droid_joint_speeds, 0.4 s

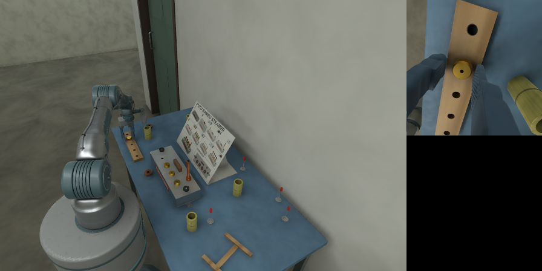R joints -68 72 56 0 52 160, 304 669 38, 0 0 -100, 100 -4 0, 44. Torso joints 271. Base. Camera 87 -681 1009, 38 70 -60, 88 -47 1

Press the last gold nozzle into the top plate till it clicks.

[-0.01, 0.02, 0.00, 0.00, -0.02, 0.01, 0.51, 0.000, 0.000, 0.000, 0.000]
